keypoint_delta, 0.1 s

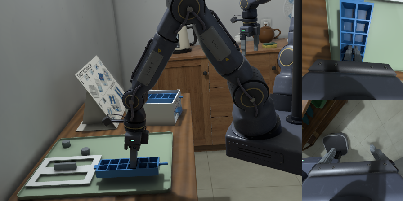R 438 357 1706, 0 100 0, 66 0 75, 110. L -112 549 1044, -14 99 1, 8 0 100, 7. Base. Camera 612, -3 31 95, 100 10 0

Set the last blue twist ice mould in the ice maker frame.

R500500501500501499500501499 L509486550500499494500499508
